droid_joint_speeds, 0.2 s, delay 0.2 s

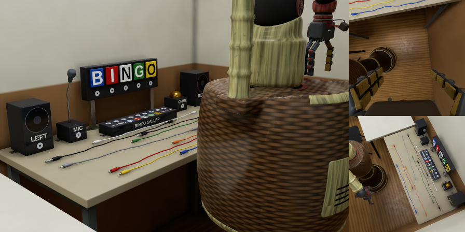R joints 74 10 34 99 0 37 -74, 168 -491 1093, 0 0 -100, 0 -100 0, 132. Torso joints 392. Base. Camera -512 782 1308, 73 -63 -27, -66 -75 0

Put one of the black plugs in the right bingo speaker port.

[-0.09, -0.02, 0.03, 0.03, 0.06, -0.06, 0.26, 0.30, 0.000, 0.000, 0.000, 0.00]
